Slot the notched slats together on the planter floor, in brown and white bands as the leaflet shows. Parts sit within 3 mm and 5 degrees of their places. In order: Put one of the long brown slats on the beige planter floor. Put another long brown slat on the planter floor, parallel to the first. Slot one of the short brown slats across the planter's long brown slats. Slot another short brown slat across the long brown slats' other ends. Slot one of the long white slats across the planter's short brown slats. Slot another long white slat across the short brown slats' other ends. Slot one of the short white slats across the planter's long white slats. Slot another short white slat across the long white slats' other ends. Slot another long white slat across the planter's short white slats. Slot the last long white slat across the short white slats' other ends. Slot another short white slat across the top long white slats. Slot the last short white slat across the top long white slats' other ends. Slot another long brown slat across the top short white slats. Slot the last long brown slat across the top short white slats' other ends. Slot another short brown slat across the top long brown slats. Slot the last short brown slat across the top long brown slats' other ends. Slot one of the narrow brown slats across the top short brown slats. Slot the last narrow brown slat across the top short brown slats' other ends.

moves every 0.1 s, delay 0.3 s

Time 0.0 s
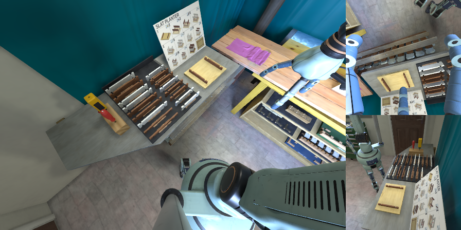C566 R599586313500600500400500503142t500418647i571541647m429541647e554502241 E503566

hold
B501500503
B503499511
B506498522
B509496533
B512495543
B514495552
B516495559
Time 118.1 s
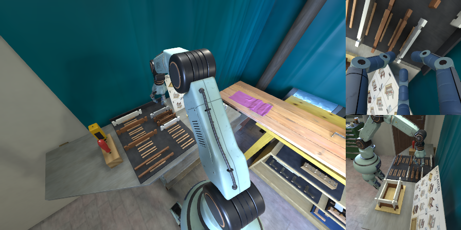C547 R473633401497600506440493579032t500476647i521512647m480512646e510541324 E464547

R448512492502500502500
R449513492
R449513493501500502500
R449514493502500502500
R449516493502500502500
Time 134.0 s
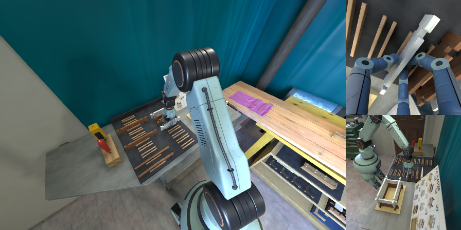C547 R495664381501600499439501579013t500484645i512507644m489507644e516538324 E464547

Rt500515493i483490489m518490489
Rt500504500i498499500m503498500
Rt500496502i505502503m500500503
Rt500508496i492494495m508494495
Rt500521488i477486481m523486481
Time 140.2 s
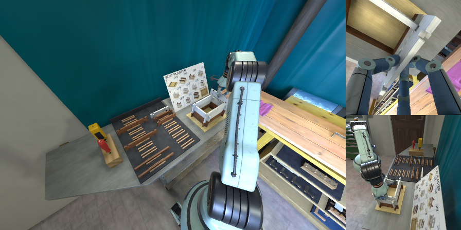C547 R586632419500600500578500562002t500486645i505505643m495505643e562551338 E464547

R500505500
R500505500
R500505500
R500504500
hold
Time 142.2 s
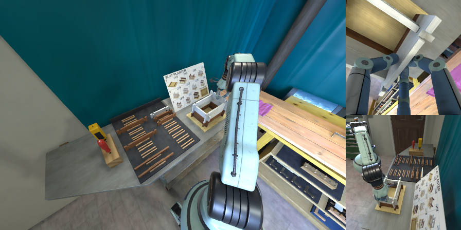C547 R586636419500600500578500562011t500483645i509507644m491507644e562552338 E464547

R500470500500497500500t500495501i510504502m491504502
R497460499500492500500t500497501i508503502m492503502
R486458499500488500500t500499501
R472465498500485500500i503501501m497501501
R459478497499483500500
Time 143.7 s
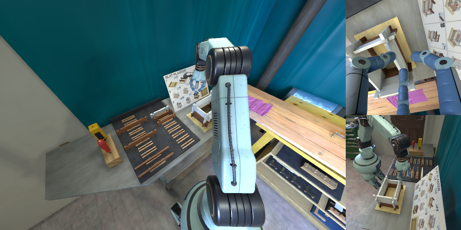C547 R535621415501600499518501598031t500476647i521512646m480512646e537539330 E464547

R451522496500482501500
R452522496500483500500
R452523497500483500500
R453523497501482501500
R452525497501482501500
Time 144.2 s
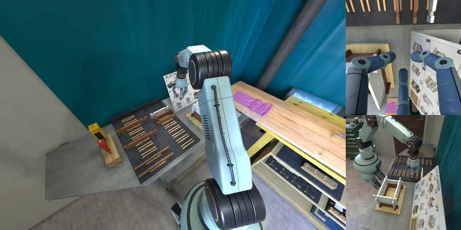C547 R508632412501600499483501599031t500476647i521512646m480512646e525543331 E464547

R454526497500482500500
R456526497500483500500
R462524498500485501500
R471521498500488501500
R483517499500492501500
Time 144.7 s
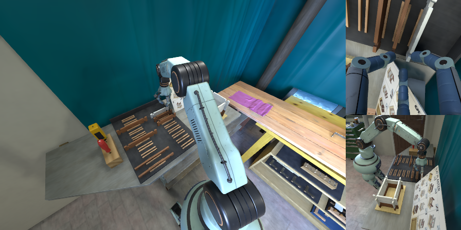C547 R482646410501600499451501587031t500476647i521512646m480512646e512553334 E464547

R494511500500495501500
R499505500
hold
R500500500
hold
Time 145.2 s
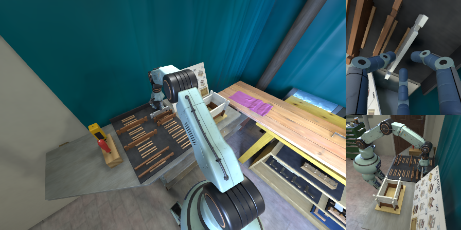C547 R473654409500600499439501579031t500476647i521512646m480512646e508559336 E464547

R501502500
R501509500
R501517500501500499500t500504500i497498500m503498500
R500521501t500507497i492495496m509495496
R500520500t500503500i497498500m503499500
R500512500t500507497i491495496m509495496
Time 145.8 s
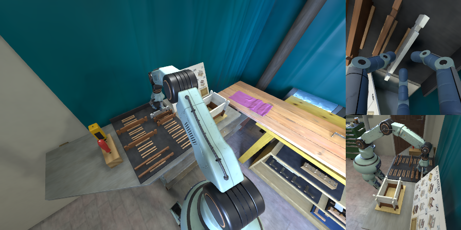C547 R474657409500600499439501579031t500476647i521512646m480512646e507560337 E464547

R500503500t500499501i502501502m498501502
Rt500505498i494497497m507496497
Rt500496502i500500503m500500503
Rm501499502
Ri500500502m495502502
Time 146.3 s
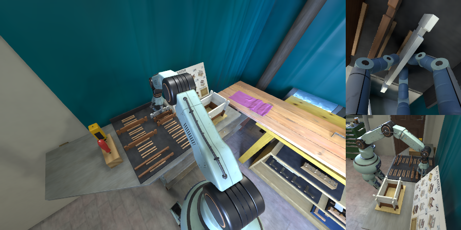C547 R474663409501600500439501579016t500483645i514508645m487508645e507563338 E464547

Ri497498500
Rt500511495i487492492m514492492
Rt500505500i497498500m504498500
Rt500498501i503501501
Rt500504498i496496498m503497498
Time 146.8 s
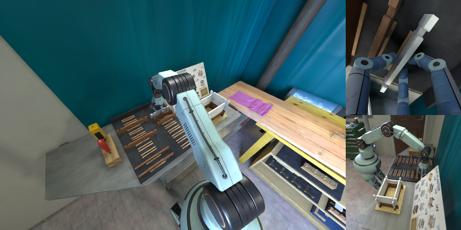C547 R474663409501600500439501579017t500480646i511507646m485508646e507563338 E464547

Rt500517491i480488485m518488486
Rt500527483i470482473m529483473
Rt500527482i472483472m528483473
Rt500527482i472482472m528483473
Rt500526483i472482473
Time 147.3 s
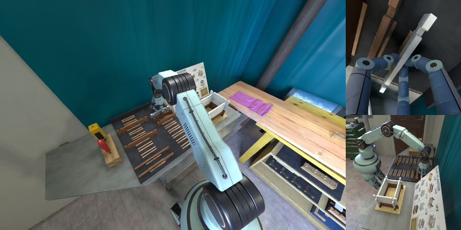C547 R474663409501600500439501579004t500484645i505504643m494504643e507563338 E464547

hold
hold
R500494500
R501485500
R503474499500502500500
R507468498500506500500
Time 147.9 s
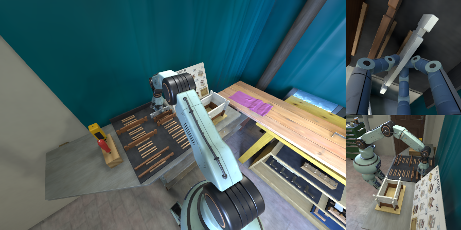C547 R474663409501600500439501579003t500486644i504505643m494505643e507562338 E464547

R515468496500512500500
R522471494499516500500
R527474493499518500500
R529477493500519500500
R530479492500519500500
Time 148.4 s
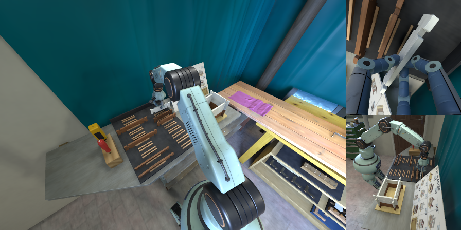C547 R479648408501600500450500587003t500486644i504505643m494505643e512551333 E464547

R531480492500519500500
R532482492500519500500
R533483492499519500500
R533483492499519499500
R533483492500519499500
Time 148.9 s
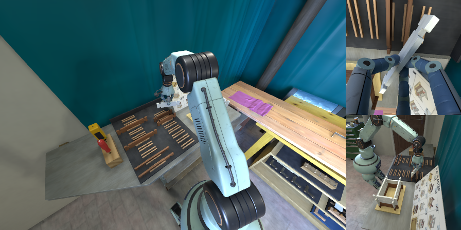C547 R495636404500600500484500599002t500486644i504505643m494505643e521539326 E464547

R534484492500518500500
R534486491499518500500
R534487491499519500500
R534487492500519500500
R535488491500519499500
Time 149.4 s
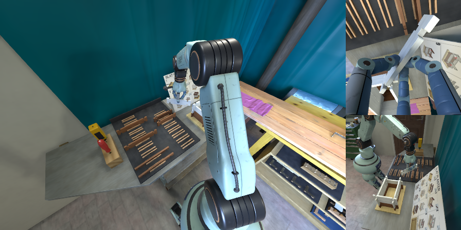C547 R514627400500600500520500598002t500486644i504505643m494505643e529530320 E464547

R535489491500519499500
R535491492500519500500
R536493491499519500500
R536496491499518500500
R534499492500518499500
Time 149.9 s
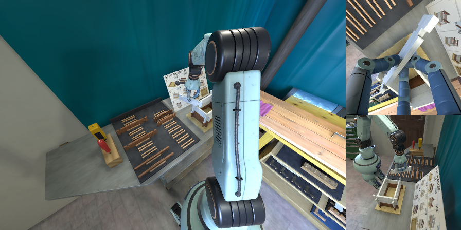C547 R533620396500600500554500584002t500486644i504505643m494505643e537525314 E464547

R525505494500514499500
R513509497500509500500
R506507499500505500500
hold
hold
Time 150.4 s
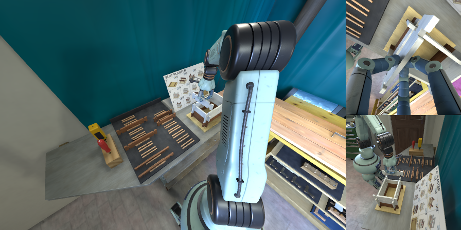C547 R550621392500600500577500564002t500486644i504505643m494505643e542523312 E464547

hold
R499505500
R499511500500499499500
R500514501
R500512500
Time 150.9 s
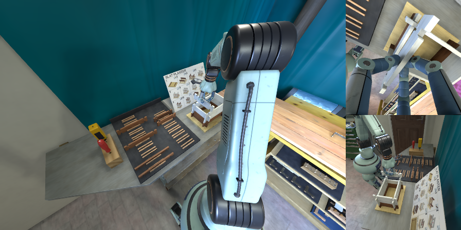C547 R551622392500600500579500561002t500486644i504505643m494505643e542524312 E464547

R500508500501500500500
hold
hold
hold
hold
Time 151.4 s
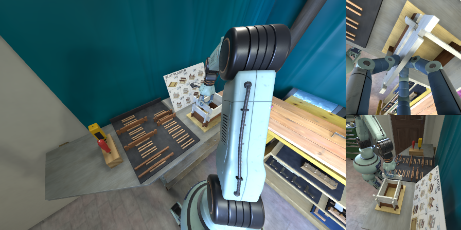C547 R551627392501600501578499562002t500486644i504505643m494505643e542525314 E464547

R500501500500500501500
R500502500
R500503500
R500504500
R500505500
R500505500
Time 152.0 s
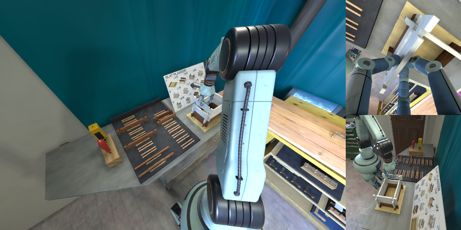C547 R551628392500600501578500562002t500486644i504505643m494505643e542525314 E464547

R500505500
R500505500
R500505500
R500505500
R500505500
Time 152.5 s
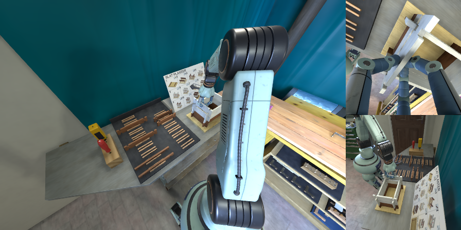C547 R551631392500600501578500562002t500486644i504505643m494505643e542526315 E464547

R500505500
R500505500
R500504500
R500502500
hold
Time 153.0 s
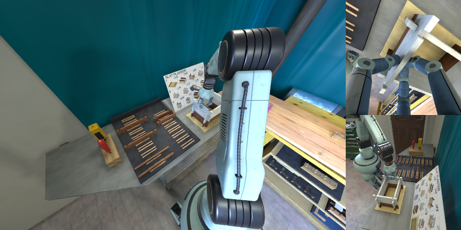C547 R551634392500600501578500562002t500486644i504505643m494505643e542526316 E464547

hold
R500500500
hold
hold
hold
Rt500516491i482488485m518489486
R500501500t500503499i496498498m504498498
Rt500498500i502501500m498501500
Rt500497500i503501500m497501500
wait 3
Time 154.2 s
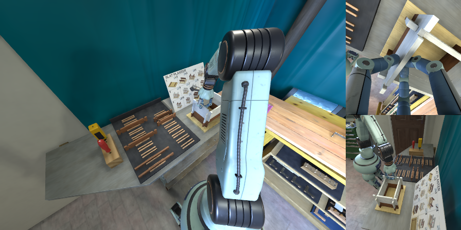C547 R551634392500600501578500562008t500483645i506506644m492506643e542527317 E464547

hold
R500493500t500494500i509505501m493504501
R500485500500499500500t500493501i511505502m490505502
R499473499500496500500t500495502i511505503m490505503
R496465498499493500500
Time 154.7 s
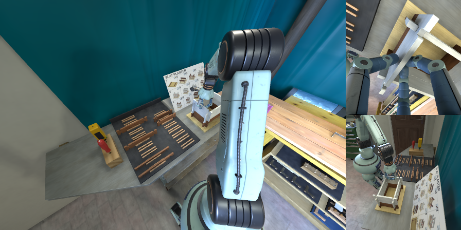C547 R551633392500600501578500562013t500481645i509507644m490507643e542526316 E464547

R484466493499489500500i504501501
R471473487500485500500
R460486482500483500500m499500500
R454496480499482500500
R452504479499482500500
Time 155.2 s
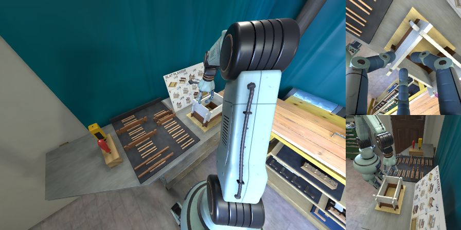C547 R544617389500600501567500575031t500476646i520512646m480512646e539521307 E464547

R453508478500482500500
R453510478500482500500
R453512479499482501500
R454514480499483501500
R454516480499482501500
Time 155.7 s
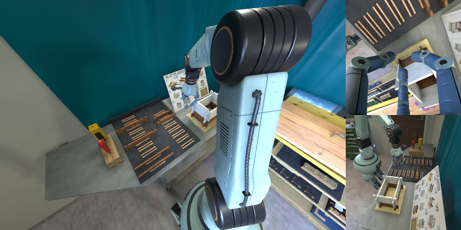C547 R518619377501600501537499593032t500476647i521512646m480512646e532517299 E464547

R455517480500482500500
R455517480500482500500
R455518480499482501500
R455519480499482501500
R455520481500482501500
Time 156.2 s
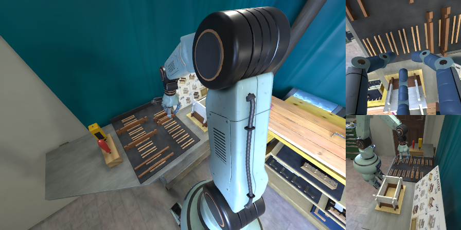C547 R493628365501600500504500600032t500476647i521512646m480512646e524518298 E464547

R456521480500482501500
R457521481499483501500
R457521481499483501500
R457523481500482501500
R458524482500482500500
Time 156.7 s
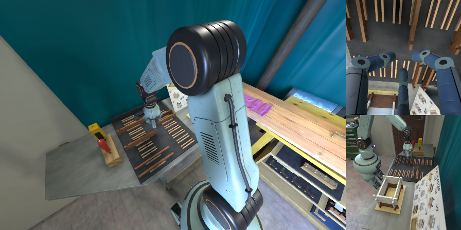C547 R468639353501600500470501595032t500476647i521512646m480512646e513523300 E464547

R464522484500485501500
R473520488500488501500
R485516493500491501500
R494510498500495501500
R499504500
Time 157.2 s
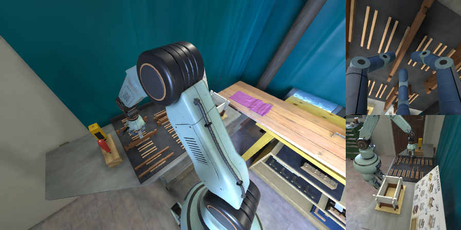C547 R448651344501600500443501582032t500476647i521512646m480512646e499531302 E464547

hold
R501501500
hold
hold
R500504501
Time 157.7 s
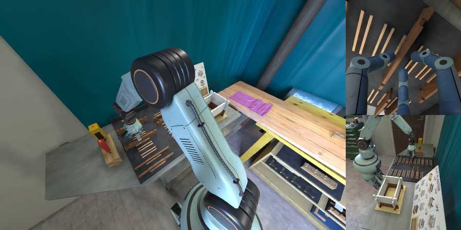C547 R446654343500600500439500579032t500476647i521512646m480512646e497532303 E464547

R499509501
R499517500
R500521500t500505500i497498500m503498500
R500519500t500508497i491495496m509495496
R500512500t500503500i497498500m503499500
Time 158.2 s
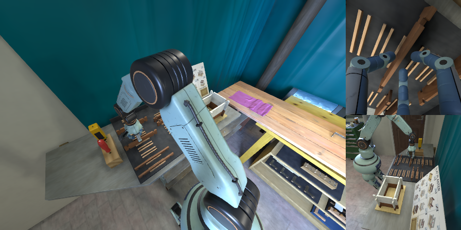C547 R446658343501600500439501579032t500476647i521512646m480512646e496535305 E464547

R500506500t500508497i490494496m510494496
Rt500497501i503502502m497502502
Rt500506498i492496497m508495497
Rt500496502i505503503m500500503
hold
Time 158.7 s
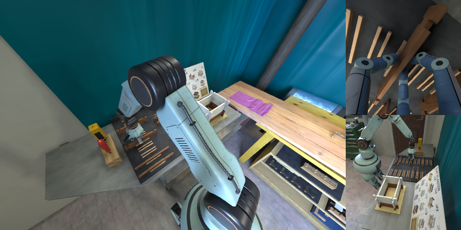C547 R446664343500600500439500579014t500483645i513507644m488507644e493538306 E464547

Rm500499502
Rt500505498i494496497m505497497
Rt500518492i478487487m520488486
Rt500504500i497498500m501499500
Rt500496501i502501503m494502503
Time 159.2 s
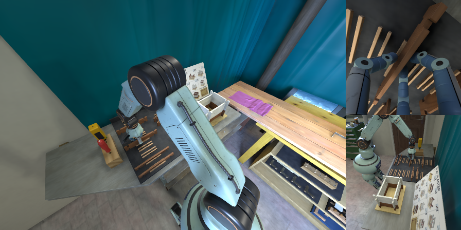C547 R446664343500600500439500579017t500481646i516509646m489506646e494537306 E464547

Rt500496501i502500503
Rt500508497i493495496m507494496
Rt500521490i479487485m523486484
Rt500529482i470482472m532481471
Rt500528481m529482471
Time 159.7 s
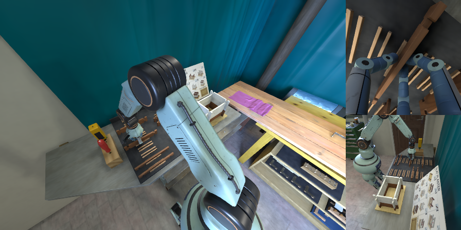C547 R446664343500600500439500579010t500483646i509505645m491506645e494537306 E464547

Rt500528482m528482473
Rt500527483
Rm528481472
hold
hold
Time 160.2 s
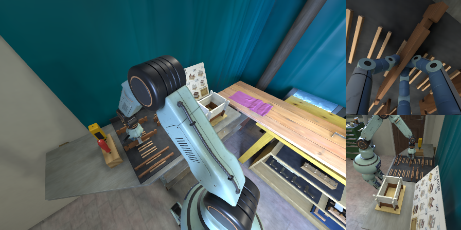C547 R446664343500600500439500579003t500486645i506505643m496505643e494538306 E464547

R500494500
R500486500
R500476500
R502466501
R508460508m528481473
R515458516
R523462523
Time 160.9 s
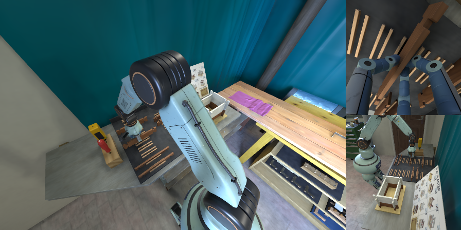C547 R447654343500600500439500579003t500486645i506505643m496505643e498532303 E464547

R529468528
R533473531
R535476532
R537479531
R538481531500500499500
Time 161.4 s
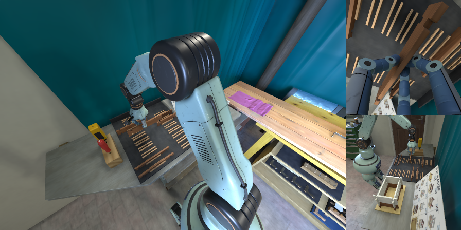C547 R460634357500600500439500579003t500486645i506505643m496505644e510525302 E464547

R539483531
R540484531
R541485529
R542486529
R543487529
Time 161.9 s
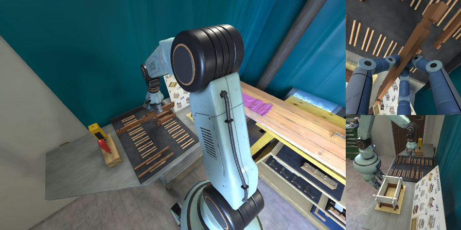C547 R481624374500600499439501579003t500486645i506505643m496505644e519524305 E464547

R543488527
R544489527
R544490526
R544490525
R545491525500500498500
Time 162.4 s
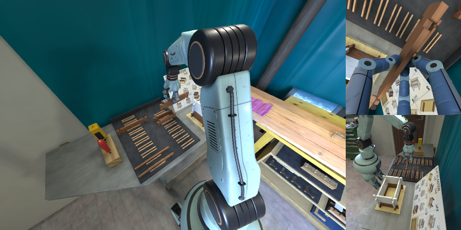C547 R505617391500600499439501579003t500486645i506505643m496505644e526525311 E464547

R546492524
R547494524
R548495522
R548496520
R546498519
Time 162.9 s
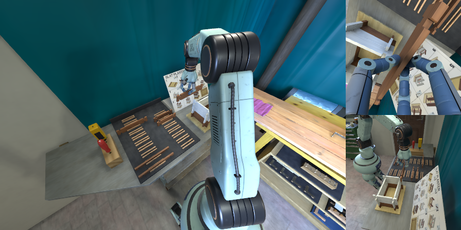C547 R530612405501600499439502579003t500486645i506505643m496505644e535530320 E464547

R541502516
R529505511501500499500
R516506506
R506503502
hold
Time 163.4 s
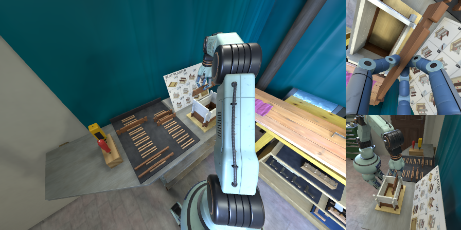C547 R552612414502600499439502579003t500486645i506505643m496505644e544537328 E464547

hold
R500505500
R500510499
R500517499500501500500
R500521500501502501500
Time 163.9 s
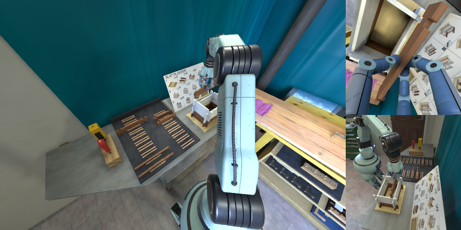C547 R554614415502600500439502579003t500486645i506505643m496505644e545537329 E464547

R500518500
R501511500
R500505500
hold
hold
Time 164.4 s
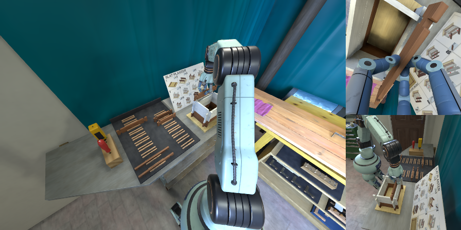C547 R554623415501600500441501580003t500486645i506505643m496505644e545539330 E464547

hold
R500500500
R500501500499500500500
R500503501
R500505501
R500505500
R500505499
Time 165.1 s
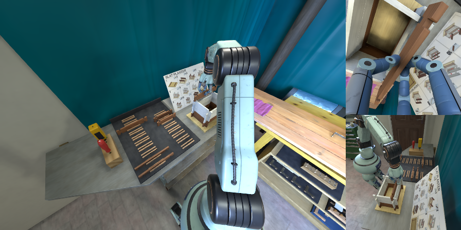C547 R554623415501600500441501580003t500486645i506505643m496505644e545539331 E464547

R500505500
R500505500
R500505500
R500505500
R500505500
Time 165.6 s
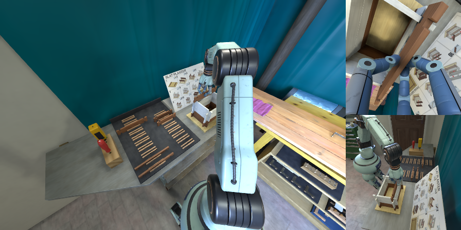C547 R554626415501600499441501580003t500486645i506505643m496505644e545540331 E464547

R500504500
R500504500
R501505500
R501504500
hold
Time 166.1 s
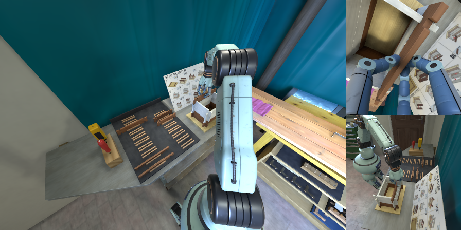C547 R554629415501600499441501580003t500486645i506505643m496505644e545541332 E464547

hold
R500500500
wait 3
Rt500517491i482489486m518488485
R500501500t500503499i497498498m504498498
R500502500t500498500i502501500m498501500
Rt500496500i504502500m496502500
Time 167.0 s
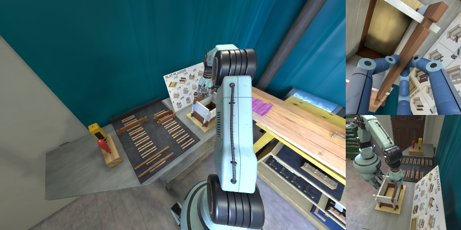C547 R554630415501600499441501580003t500486645i506505643m496505644e545541332 E464547

hold
hold
Rt500501500
Rt500503500
Ri499500500m501500500
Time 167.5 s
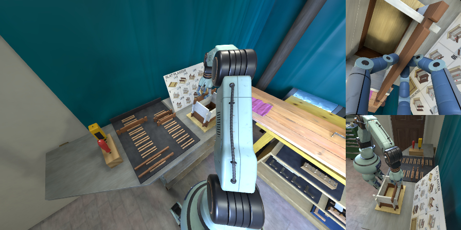C547 R554630415501600499441501580011t500482645i510507644m492507644e545541332 E464547

hold
hold
R500492500t500494500i507503501m491504501
R500483500t500492501i509504502m489504502
R499473500t500493501i509504502m489503502
R496466498i506502502
